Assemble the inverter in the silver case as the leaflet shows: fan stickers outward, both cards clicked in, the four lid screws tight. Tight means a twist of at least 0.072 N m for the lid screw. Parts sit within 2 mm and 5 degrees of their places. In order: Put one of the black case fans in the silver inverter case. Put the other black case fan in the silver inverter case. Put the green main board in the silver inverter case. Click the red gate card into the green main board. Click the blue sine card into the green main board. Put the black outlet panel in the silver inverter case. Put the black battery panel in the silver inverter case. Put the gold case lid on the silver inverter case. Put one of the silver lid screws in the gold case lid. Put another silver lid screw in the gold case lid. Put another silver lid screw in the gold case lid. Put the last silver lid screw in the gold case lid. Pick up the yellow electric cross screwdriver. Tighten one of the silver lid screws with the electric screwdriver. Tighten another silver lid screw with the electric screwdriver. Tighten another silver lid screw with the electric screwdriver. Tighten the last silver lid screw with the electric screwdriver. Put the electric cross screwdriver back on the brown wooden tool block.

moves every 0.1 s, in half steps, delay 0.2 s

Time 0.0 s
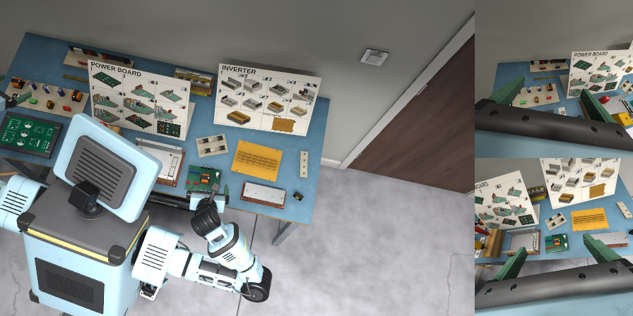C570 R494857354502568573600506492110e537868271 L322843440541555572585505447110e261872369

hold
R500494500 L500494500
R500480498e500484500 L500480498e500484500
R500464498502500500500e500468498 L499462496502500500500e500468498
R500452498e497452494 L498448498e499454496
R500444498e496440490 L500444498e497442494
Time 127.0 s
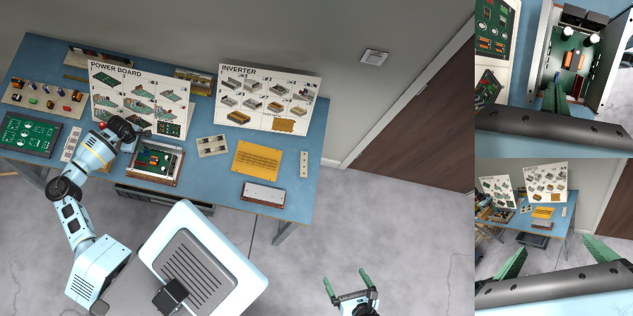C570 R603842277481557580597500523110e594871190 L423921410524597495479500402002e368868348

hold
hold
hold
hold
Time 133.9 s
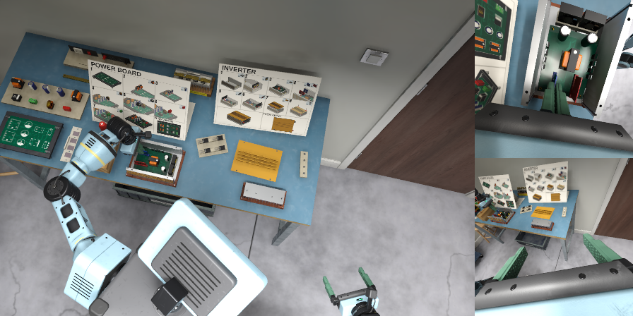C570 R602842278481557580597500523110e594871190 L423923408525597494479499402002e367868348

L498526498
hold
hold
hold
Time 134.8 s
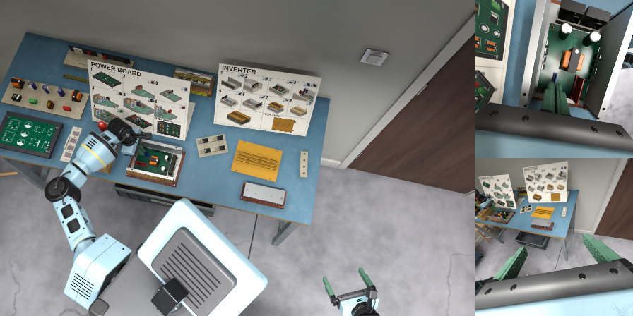C570 R602842278481557580597500523110e594871190 L423925408525597494479499402002e367869348

hold
hold
hold
hold
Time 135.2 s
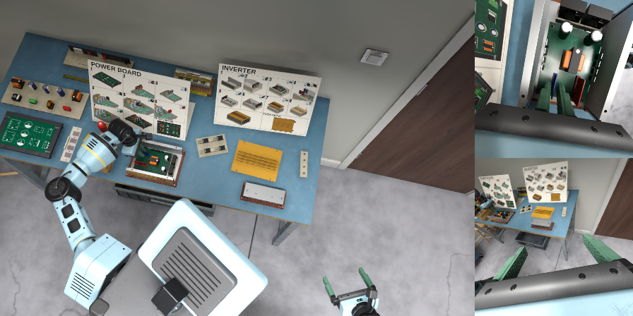C570 R602842278481557580597500523110e594871190 L423926408525597494479499402013e367869347

hold
hold
hold
hold
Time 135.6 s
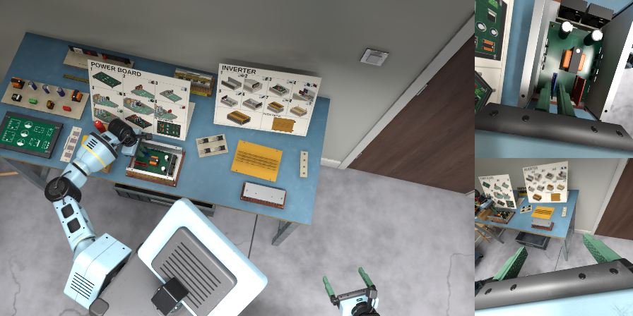C570 R602842278481557580597500523110e594871190 L423926408525597494479499402013e367869347

Le499484504
Le495472507
Le495470507
Le497474507
L500500500e497474507
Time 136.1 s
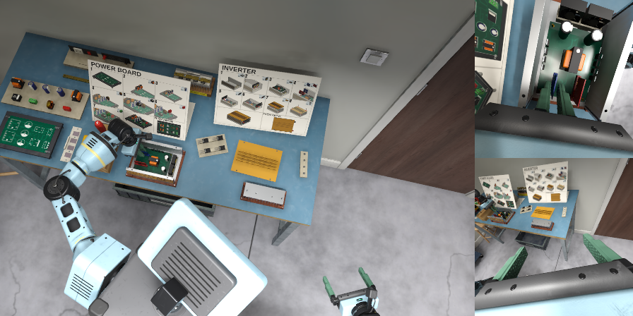C570 R602842278481557580597500523110e594871190 L423926408525597494479499402013e366865348

Le499476506
Le499476504
Le501476506
Le501478506
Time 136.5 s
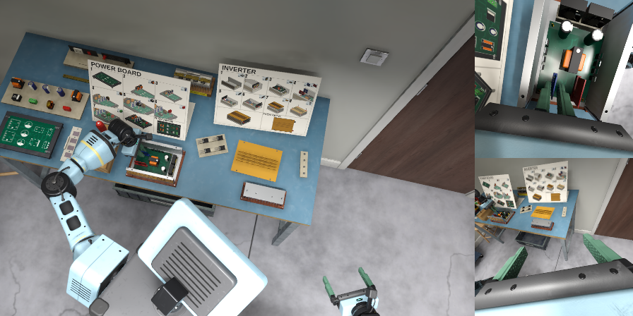C570 R602842278481557580597500523110e594871190 L423926408525597494479499402013e366859350

Le501478506
L500500498e503478508
Le503478506
Le503480504
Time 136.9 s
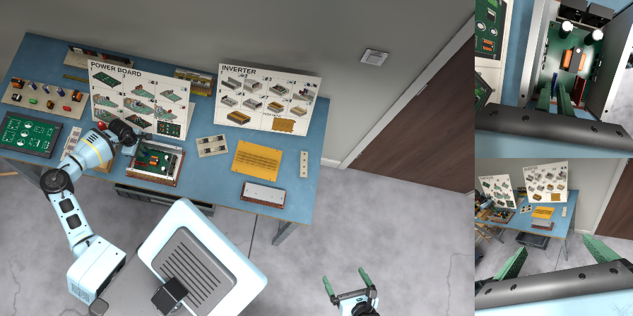C570 R602842278481557580597500523110e594871190 L423926408525597494479499402013e366854351

Le503480504
L500502500e505476505
L500502500498500500500e510478509
Le505486503
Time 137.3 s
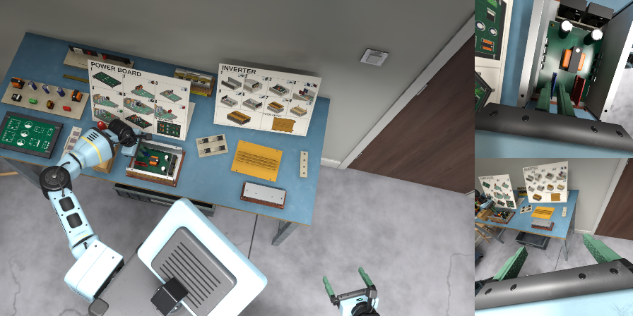C570 R602842278481557580597500523110e594871190 L423926408525597494479500402013e367849352

hold
hold
L500498500
L500494500
